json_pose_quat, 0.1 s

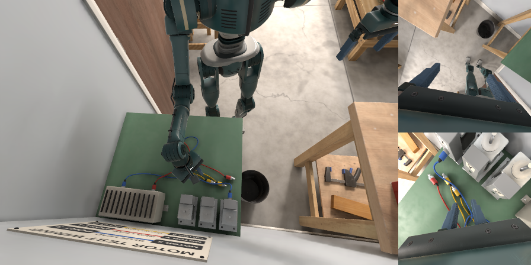R 574 -313 88, 28 20 -94, 58 -82 -1, 30. L 374 283 371, 0 0 -100, 0 -100 0, 110. Base. Camera 718 -259 838, -41 0 -91, 22 97 -10
{"right": {"position": [0.574, -0.313, 0.088], "rotation": [0.055, -0.938, -0.299, -0.164], "gripper": 0.030}, "left": {"position": [0.374, 0.283, 0.371], "rotation": [0.000, -1.000, 0.000, 0.000], "gripper": 0.110}, "base": [0.000, 0.000, 0.000]}

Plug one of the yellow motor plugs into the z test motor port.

{"right": {"position": [0.577, -0.288, 0.070], "rotation": [0.070, -0.908, -0.383, -0.158]}}
